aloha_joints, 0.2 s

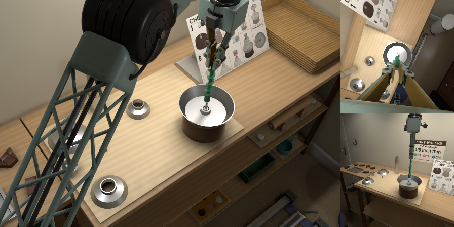R joints -8 48 61 0 71 8, 993 138 348, 0 0 -100, 0 -100 0, 11. Torso joints 224. Base. Camera 153 -297 1187, 52 37 -77, 62 -79 4
[-0.142, 0.837, 1.059, 0.000, 1.246, 0.143, 0.06, 0.224, 0.000, 0.000, 0.000]

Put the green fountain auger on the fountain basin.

[-0.140, 0.837, 1.071, 0.001, 1.234, 0.141, 0.00, 0.224, 0.000, 0.000, 0.000]
